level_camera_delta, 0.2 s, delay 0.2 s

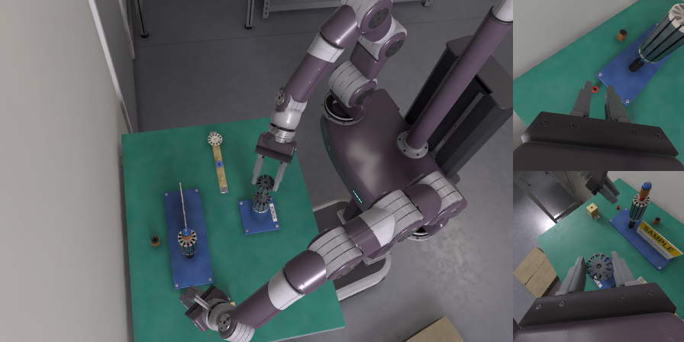R 103 1007 549, -22 73 -65, -95 0 32, 47. L -82 1160 288, -52 72 46, 66 -1 75, 27. Base. Camera 1225, 7 86 50, 100 -8 0

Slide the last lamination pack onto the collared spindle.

R500506499500500500490 L500500500 B500500500
